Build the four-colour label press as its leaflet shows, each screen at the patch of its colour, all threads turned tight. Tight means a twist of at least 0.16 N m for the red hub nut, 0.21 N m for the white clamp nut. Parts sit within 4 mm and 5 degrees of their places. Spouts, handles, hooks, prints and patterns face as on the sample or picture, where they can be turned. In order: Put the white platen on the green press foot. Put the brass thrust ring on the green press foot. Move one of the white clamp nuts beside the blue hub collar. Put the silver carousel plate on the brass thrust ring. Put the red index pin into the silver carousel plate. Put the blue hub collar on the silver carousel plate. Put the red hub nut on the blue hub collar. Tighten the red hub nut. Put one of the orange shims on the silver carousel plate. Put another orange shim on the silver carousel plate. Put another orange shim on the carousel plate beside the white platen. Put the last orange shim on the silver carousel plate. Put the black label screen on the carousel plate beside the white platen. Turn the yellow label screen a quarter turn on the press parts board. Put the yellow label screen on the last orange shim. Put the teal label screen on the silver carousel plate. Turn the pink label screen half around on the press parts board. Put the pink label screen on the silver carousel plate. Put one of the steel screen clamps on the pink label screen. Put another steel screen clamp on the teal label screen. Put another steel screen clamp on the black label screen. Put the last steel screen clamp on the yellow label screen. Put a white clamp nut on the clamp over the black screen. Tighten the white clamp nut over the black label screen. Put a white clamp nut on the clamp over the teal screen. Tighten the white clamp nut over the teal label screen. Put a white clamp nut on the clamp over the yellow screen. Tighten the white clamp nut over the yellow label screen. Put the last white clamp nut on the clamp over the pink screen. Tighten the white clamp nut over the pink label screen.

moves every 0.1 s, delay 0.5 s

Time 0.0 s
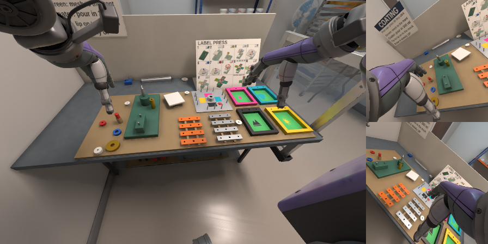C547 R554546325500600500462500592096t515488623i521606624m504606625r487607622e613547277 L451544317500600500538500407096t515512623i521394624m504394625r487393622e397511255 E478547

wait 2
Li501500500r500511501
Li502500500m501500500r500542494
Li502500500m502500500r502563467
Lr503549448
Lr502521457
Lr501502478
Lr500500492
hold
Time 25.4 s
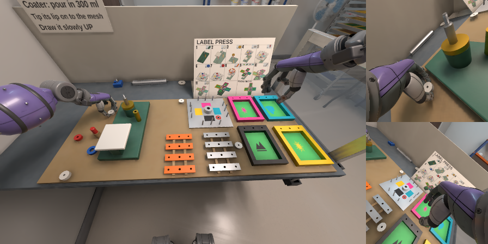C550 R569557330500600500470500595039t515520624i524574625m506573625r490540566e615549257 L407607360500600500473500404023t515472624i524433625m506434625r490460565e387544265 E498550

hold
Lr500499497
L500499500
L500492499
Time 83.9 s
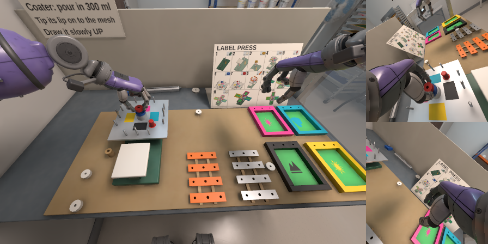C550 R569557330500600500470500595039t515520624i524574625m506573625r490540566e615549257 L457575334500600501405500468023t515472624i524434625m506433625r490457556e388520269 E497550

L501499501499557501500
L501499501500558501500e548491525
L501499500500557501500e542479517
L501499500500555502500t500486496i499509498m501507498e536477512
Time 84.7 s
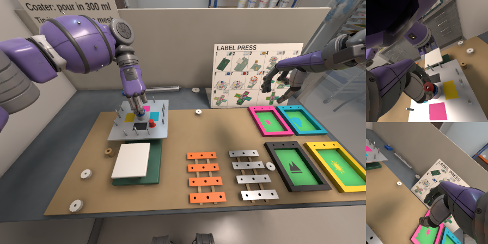C550 R569557330500600500470500595039t515520624i524574625m506573625r490540566e615549258 L457576334502600501473500596022t515471624i524434625m505434625r490457556e419525294 E497550

L499500500500446500500t499502500i500498500m500497500
L499501500500444500500
L499500500500444500500m500499500e456499478
L499499499500443499500t500501500m501500500r500502504
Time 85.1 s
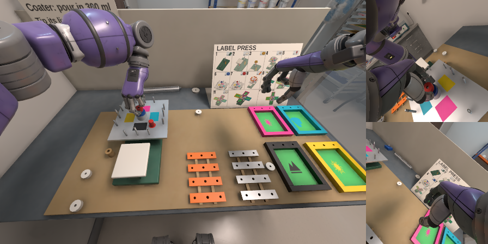C550 R569557330500600500470500595039t515520624i524574625m506573625r490540566e615549258 L457576334501600500515500599025t516473624i524433625m505433625r490457556e428519298 E497550

L499499499500444499500
L499500499500442499500r500501505e455492464
Re499502501 L500499499500443499500t500501500r500501505
L500499499501444499500i499499500r500501505
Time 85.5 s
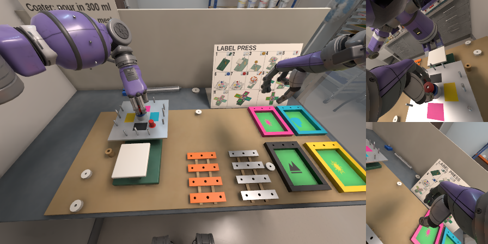C550 R569557330500600500470500595039t515520624i524574625m506573625r490540566e615549257 L457576334499600501443499582029t515475624i524431625m505430625r490457556e417519294 E498550

L500501499500450499500e479482471
L501499500501457499500
L501500499500461500500r500500501
L501500499500464500500e500479491
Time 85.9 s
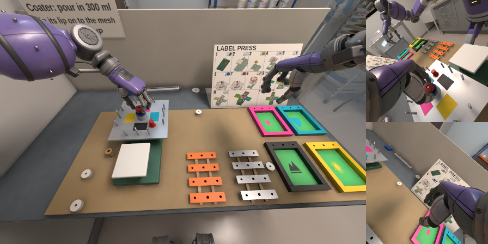C550 R569558330500600500470500595039t515520624i524574625m506573625r490540566e615549257 L457576334499600500401499514029t515475624i524431625m506430625r490459561e399518281 E498550

L500500499500466500500e500489495
L501500499500466499500e499501499
L501500500500463500500e497513503
L500499501500457500500
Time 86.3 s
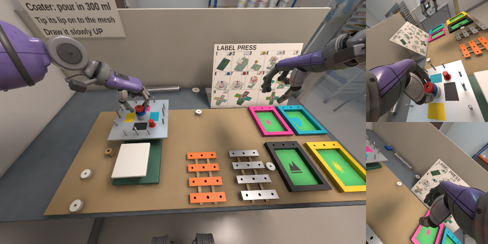C550 R569557330500600500470500595039t515520624i524574625m506573625r490540566e615549258 L457576334500600500415500448031t515476624i523430625m506430625r490460565e390509269 E498550

L499499502501451500500
L501499502501447500500
L501500501500444500500e536492534
L501500501500443500500
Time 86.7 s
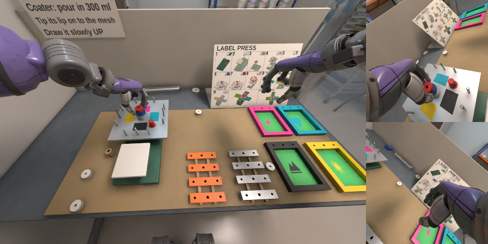C550 R569557330500600500470500595039t515520624i524574625m506573625r490540566e615550258 L457576333500600500450500413031t515476624i523430625m506430625r490460566e389504267 E497550

L501500501500443500500e545493533
L501500500500443501500
L500500500499448501500
L501500499499468501500
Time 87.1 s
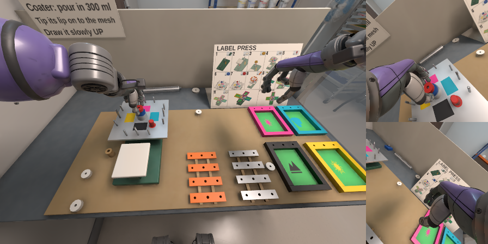C550 R569557330500600500470500595039t515520624i524574625m506573625r490540566e615550258 L457576334501600500518500402031t515476624i523430625m506430625r490460566e395506274 E498550

L501500500499488500500
hold
hold
L500501500t500497500i500503500m500503500
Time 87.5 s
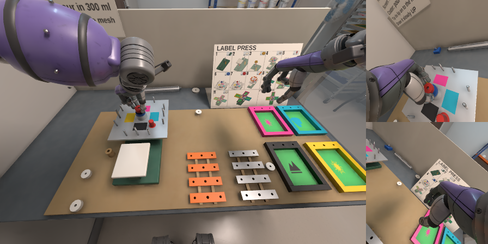C550 R569557330500600500470500595039t515520624i524574625m506573625r490540566e615550258 L457575334501600501584500445031t515476624i523430625m506430625r490460566e412504287 E498550

L500501500500504500500t500496500i500505500m500505500
L499501500500523500500t500496500e486495491
L498500499500543500500t501495499i500502499m500502499
L499500499500553500500t502483495i499507498m500507497r500500498e460498474
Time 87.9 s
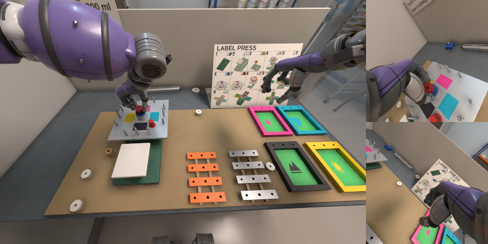C550 R569557330500600500470500595039t515520624i524574625m506573625r490540566e615550258 L457575334501600500593500463031t515476624i523430625m506430625r490460566e417506291 E498550

L499500499500556500500t502472490i499512496m500512495r500500497
L499500500500556500500t501473490e456505465
L499500500501556499500t501473490i498514496m500513495r500500497
L499499500501553499500t500475491i498513496r500500497e469507468
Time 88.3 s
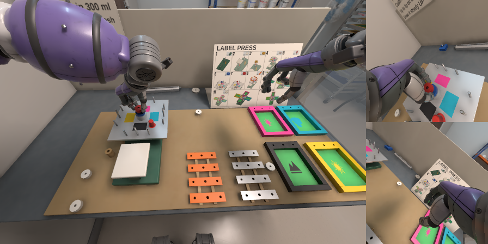C550 R569557330500600500470500595039t515520624i524574625m506573625r490540566e615550258 L457576334500600500582500443025t515474624i523434625m506434625r490460566e415505289 E497550

L499500500500549499500t500477492i498512497m499512496
L499500500500545500500t500480493i498511497m499511496r500499497
L499500500500540500500t500482494i498510497m500509496
L499500501500538499500t499485496i499508498m500508497r500499497
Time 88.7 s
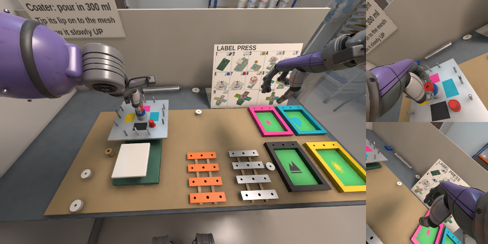C550 R569557330500600500470500595039t515520624i524574625m506573625r490540566e615550258 L457576334500600499516500401021t517471624i524434625m506435625r490460563e398506278 E498550

L499500501500538499500t499487496r500499498e496523502
L500500501500540500500m500508497e498535509
L500499501499542500500t499487497i499507498m500507498r500499499e505538514
L499500501499547499500t499486496i499508498r500499499
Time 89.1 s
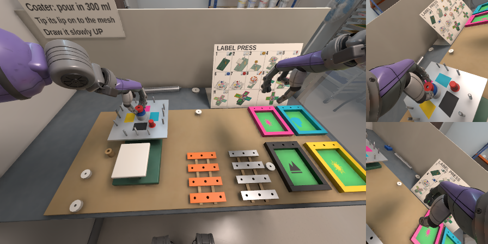C550 R569557330500600500470500595039t515520624i524574625m506573625r490540566e615550258 L457576333499600500450500413021t516470624i524434625m506434625r490459559e388508267 E497550

L499500501499553499500m500508497
L500500501500557500500
L500500501500556500500t499488496m500508497e539504536
L500500500500557500500
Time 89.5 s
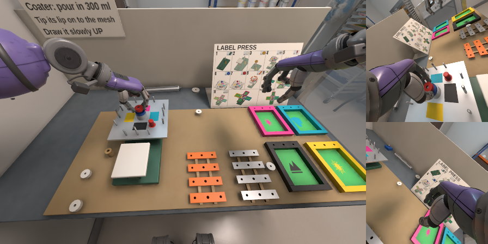C550 R569557330500600500470500595039t515520624i524574625m506573625r490540566e615549258 L457575334499600501411500454022t516471624i524434625m506434625r490458557e387517268 E497550

L500499500500557501500e547495532
L500499500500558501500t501486496
L501499501501557501500t501484496m500509497e545490522
L501499500501556500500i498508498e539480516
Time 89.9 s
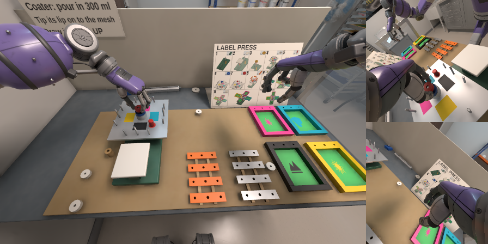C550 R569557330500600500470500595039t515520624i524574625m506573625r490540566e615549258 L457576334500600500404500527022t515471624i524434625m506434625r490457556e396526279 E497550

L500499500500555501500t501486496i498507498m500507497e534477511
L500499500500539501500t500494498i499503499m500503499
L500499500500516501500t500500499i501500500m500499500e508491501
L499499500500485500500t499501500i501499500m500499500e496492497
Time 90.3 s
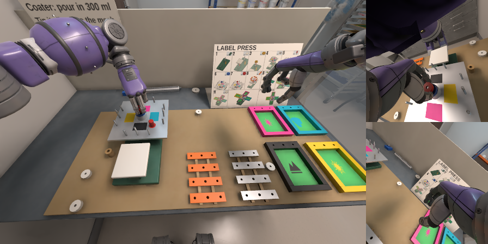C550 R569557330500600500470500595039t515520624i524574625m506573625r490540566e615549258 L457576334501600500454500589022t514471624i524435625m506434625r490457556e414526292 E497550

L499499500500460500500t499501500i500498500m500498500
L499500500500446500500t500502500i500498500m500498500
L499501500500443500500i500498500m500498500
L499500500500444500500e455501477
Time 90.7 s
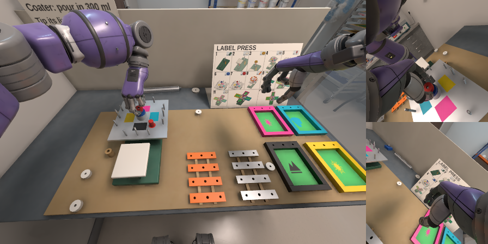C550 R569557330500600500470500595039t515520624i524574625m506573625r490540566e615550258 L457576334501600500517500599023t515472624i524434625m506434625r490457556e427519297 E497550

L500500499500442499500r500501502
L500500499500444499500e454493468
L499500499500444499500r500501504
L500499499500443499500r500501505
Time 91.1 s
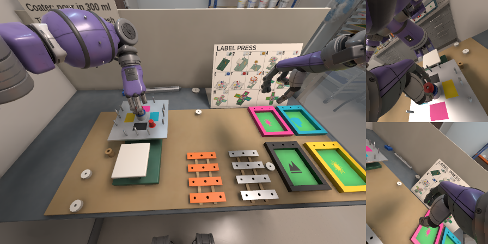C550 R569557330500600500470500595039t515520624i524574625m506573625r490540566e615550258 L457576334500600500461500592028t514474624i524432625m506431625r490457556e421519295 E497550

L500500499501443499500i499500500r500501505e468486464
L500499499501449499500t501501501r500501504
L501499499501457499500
L501500500500461499500e497474486
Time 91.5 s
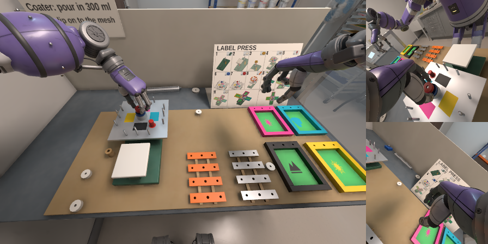C550 R569557330500600500470500595039t515520624i524574625m506573625r490540566e615550258 L457576334499600500406499535030t514475624i524431625m506430625r490458558e403518285 E498550

L501500500500464499500e501476491
L501500499500466500500r500500501e500489495
L501500499500467500500e497503498
L500500500500464500500r500500501e498512503
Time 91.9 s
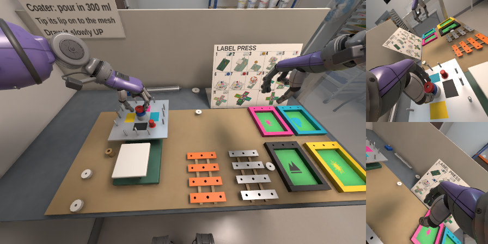C550 R569557330500600500470500595039t515520624i524574625m506573625r490540566e615550258 L456576334499600500408499460031t515476624i524430625m506430625r490460564e390512271 E497550

L500500501500458500500r500500501e503512510
L500499501501451500500
L501499501501447500500
L501499501501444500500e536491534
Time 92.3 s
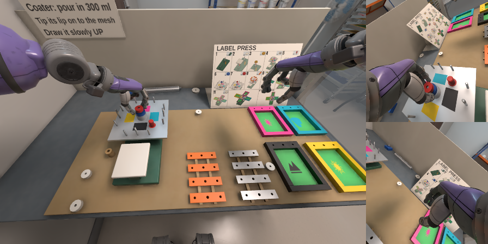C550 R569557330500600500470500595039t515520624i524574625m506573625r490540566e615550258 L457576334500600500440499420031t515476625i523430625m506430625r490460565e389504267 E497550

L501500501500443500500e544489536
L501500501500442500500
L501501500499443500500e544500530
L501501500499448501500
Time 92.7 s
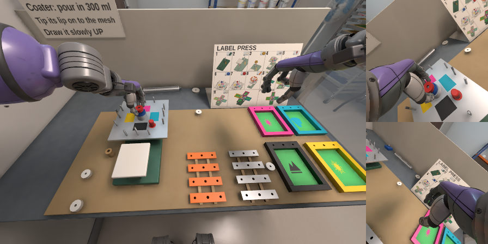C550 R569557330500600500470500595039t515520624i524574625m506573625r490540566e615550258 L457576334500600500498500400031t515476625i523430625m506430625r490460566e391508271 E498550

L501500500499469501500
hold
L499500499500498500500
hold
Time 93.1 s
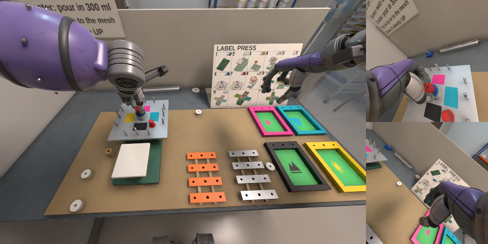C550 R569557330500600500470500595039t515520624i524574625m506573625r490540566e615550258 L457576334501600501572500431031t515476625i523430625m506430625r490460566e407505284 E497550

hold
Lt500495500i500504500m500504500
L500500500500504500500i500505500m500505500
L500500500500523500500t500496499i500502500m500502500e486495491
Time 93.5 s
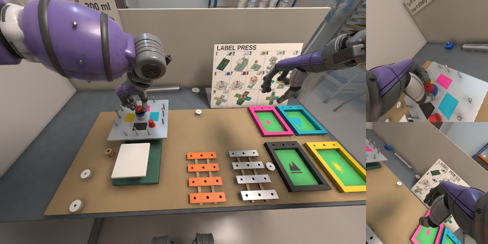C550 R569557330500600500470500595039t515520624i524574625m506573625r490540566e615549258 L457576334500600500593500462031t515476625i523430625m506430625r490460566e417506291 E497550

L499500500500543500500t501488497i499504499m500504498r500500498
L499500499500554500500t501481494i499507497m500507496r500500497e461498474
L499500500500556500500i499507498m500507497
L499500500500556500500t499482494i499508497r500500497e456505465
L498499500500557500500t500479493i499510497m500508497r500500497
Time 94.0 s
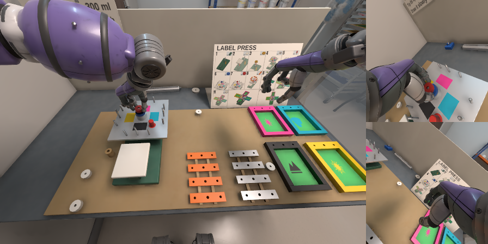C550 R569557330500600500470500595039t515520624i524574625m506573625r490540566e615549258 L457576334500600500592500461026t515474625i524433626m506433626r490460566e417506291 E497550

L498499500501552500500t499478492m500509496
L499500500500548499500t499477492i499512497m500510496r500499497e477507475
L499500501500544499500t499478492
L499499501500542499500
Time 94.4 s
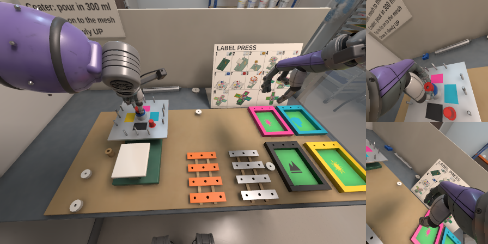C550 R569557330500600500470500595039t515520624i524574625m506573625r490540566e615550258 L457576334500600500546500411022t517471624i523434625m506434624r490460563e403506281 E498550

L499499501500539499500t500480493i498510497r500499498
L499499502500538500500t500481494m500510497e497518502
L499499502501540500500t500483494i498509497m500509497r500499498e499531509
L499499501500542499500t499484495m500508497r500499499e505533513
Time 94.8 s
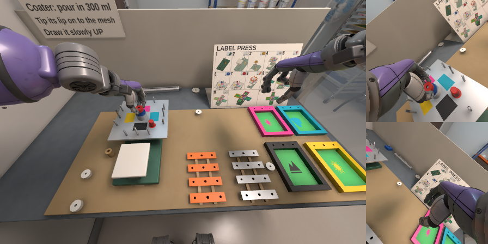C550 R569557330500600500470500595039t515520624i524574625m506573625r490540566e615550258 L457576333499600500472499404021t516470624i524434625m506434624r490459560e389509269 E497550

L499499501499547499500t499485496i499508498
L500500502500552499500
L500499501500556499500t499484495
L500499501500557500500e540504538
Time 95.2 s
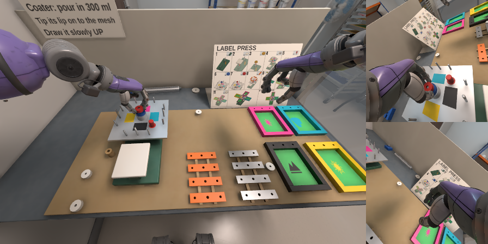C550 R569557330500600500470500595039t515520624i524574625m506573625r490540566e615550258 L457576334499600500424499436021t516470624i524434625m506434625r490458557e387513267 E497550

L501500501499557500500t499486496
L501499501500557500500e547496532
L501499500500556501500
L501499500500557501500i498508498m500508498e546493523
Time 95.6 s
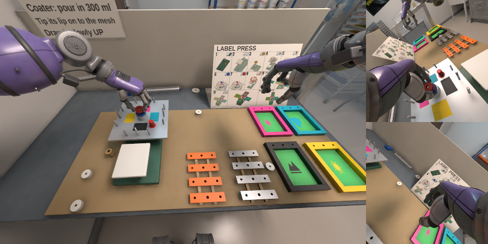C550 R569558330500600500470500595039t515520624i524574625m506573625r490540566e615550258 L457577334500600501400500497022t516470624i524434625m506433625r490457556e392524275 E498550

L501499500500557501500t500486496i498507498e542484518
L501499500500555501500t500488496i499506498m500506498e535479512
L501499500500539501500t500495499i500503499m500503499
L500499500t500501500i501500500m500500499
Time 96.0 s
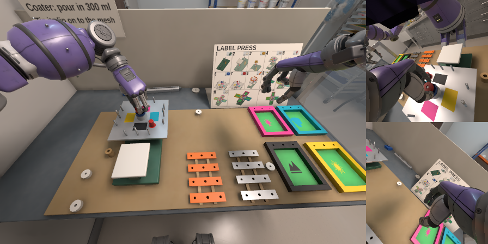C550 R569557330500600500470500595039t515520624i524574625m506573625r490540566e615550258 L457576334501600501429500571022t516470624i524434625m506433625r490457556e409525290 E497550

L499499500500485500500i500499500m500499500
L499499500500459500500t499501500i500498500m500498500e482504495
L499500500500446500500t500502500i500498500m500498500
L499500500500443500500i500498500m500498500e462499484
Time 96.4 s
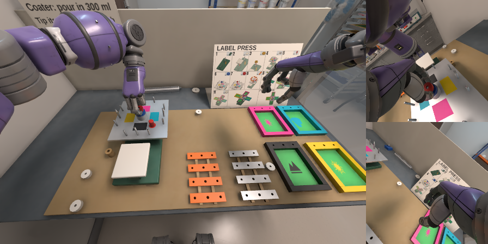C550 R569557330500600500470500595039t515520624i524574625m506573625r490540566e615550258 L457576334501600501504499600022t515471624i524434625m507433625r490457556e426520297 E498550

L500501499500444499500
L500500499500442499500t500502500r500501502e452497472
L500499499500443499500m500501500r500502504
L500499500500443499500i499500500r500502506e457492465
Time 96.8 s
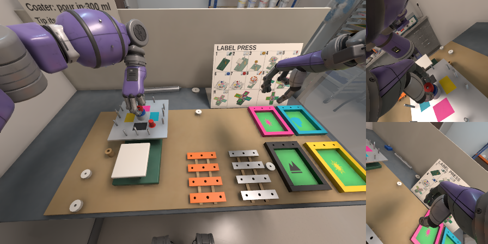C550 R569557330500600500470500595039t515520624i524574625m506573625r490540566e615550258 L457576334500600501491499600026t515473624i525432625m507431625r490457556e425520297 E497550

L500500500500444499500r500501506
L500500499500444499500r500501505e469484464
L500500499500450499500
L501499499501456499500
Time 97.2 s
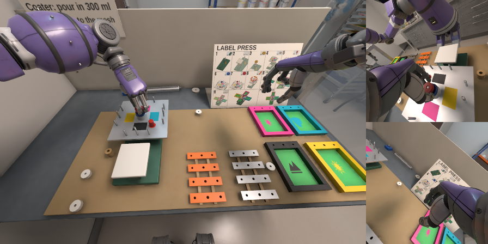C550 R569557330500600500470500595039t515520624i524574625m506573625r490540566e615549258 L457576334499600501421499562030t515475624i525431625m507430625r490457556e407519288 E497550

L501500500501461499500
L500500499500464499500
L501500499500465499500e499489494
L501500499500466500500r500500501e497506499
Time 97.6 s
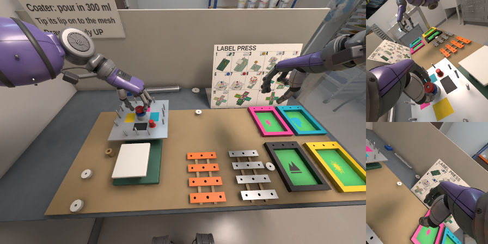C550 R569557330500600500470500595039t515520624i524574625m506573625r490540566e615550258 L456576334499600500401498485031t515476624i524430625m507431625r490460564e392515274 E497550

L500500500500462500500e499512504
L500499501500456500500
L501499501501451500500
L501499502501447500500
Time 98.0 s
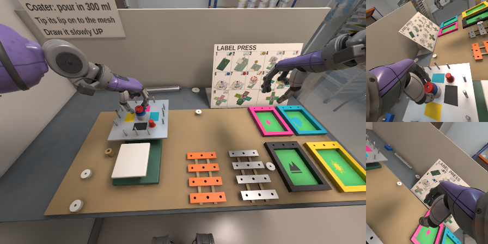C550 R569557330500600500470500595039t515520624i524574625m506573625r490540566e615550258 L456576334499600500427499432031t515476624i524430625m507431625r490460565e389506267 E497550

L501500501501444500500e536491534
L501500501500442500500
L501500501500443500500e546495534
L500501500499444500500
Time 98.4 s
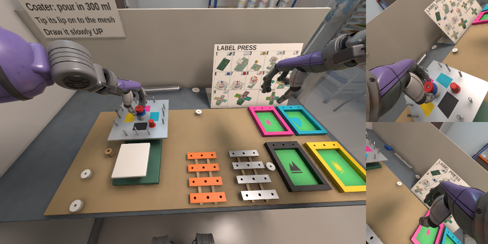C550 R569557330500600500470500595039t515520624i524574625m506573625r490540566e615549258 L457576333500600499473499404031t515476624i524430625m507431625r490460566e390508269 E498550

L500500500499450501500
L501500499499469501500
hold
hold
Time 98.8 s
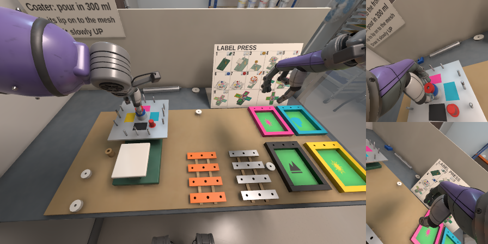C550 R569557330500600500470500595039t515520624i524574625m506573625r490540566e615549258 L457576334501600501550500413031t515476624i524430625m507431625r490460566e403506282 E498550

hold
Lt500496500i500503500m500504500
L500501501500504500500t500495500i500504500m500505500
L499501500500523500500t500495500i500504500m500505500e485493490
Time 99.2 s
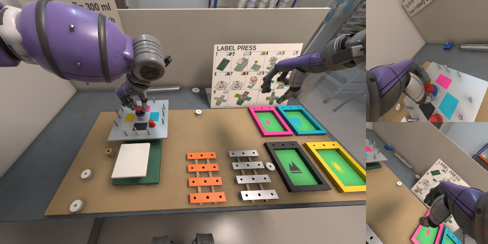C550 R569557330500600500470500595039t515520624i524574625m506573625r490540566e615550258 L457576334500600501592500461031t515476624i524430625m507431625r490460566e416507291 E497550

L499501500500544500500t500500499i500505500m500499500
L499501499500555500500t500493499i500502500m500503499
L499500499500557500500t501480495i499507498m499509497r500500498e455503468
L499500499500557500500t502469489i498513495m499515494r500500497
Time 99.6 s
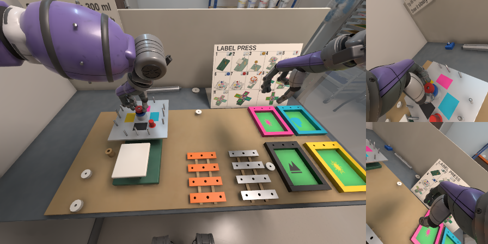C550 R569557330500600500470500595039t515520624i524574625m506573625r490540566e615550258 L457576334500600500593500463029t515475624i524431625m507432625r490460566e417507291 E498550

L499500500500557500500t502466486i498516494m499516493e462508465
L498500500500553499500i498517494m500517493r500500497
L498500500500548499500r500500497
L499500500500544499500t501469487e487504484
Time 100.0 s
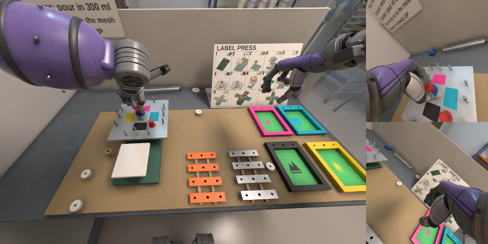C550 R569557330500600500470500595039t515520624i524574625m506573625r490540566e615550258 L457576334500600500562500421025t516474624i524435626m506433625r490460566e406506284 E497550

L499500500500541500500t501471488i496515495m499516493r500499497
L499500501500538500500t501473490i496514496m499515494
L499500501500537499500t501476491i497513496m499514494r500499497e498518503
L499500501500539499500t501477492i498513496r500499498e499531508
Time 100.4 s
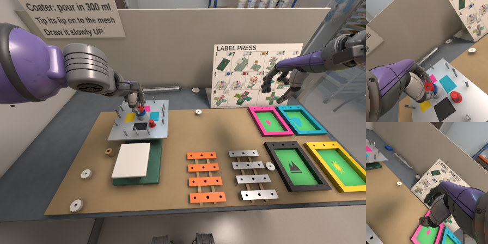C550 R569557330500600500470500595039t515520624i524574625m506573625r490540566e615550258 L457576334500600500487500401021t516470624i525435625m506435625r490460562e391509271 E498550

L499500501500541499500t500478492i498512496m500513495r500499498e505535513
L499500501499547500500r500499499
L499500501499552500500r500499499
L500500501499556500500t500477492i498514496
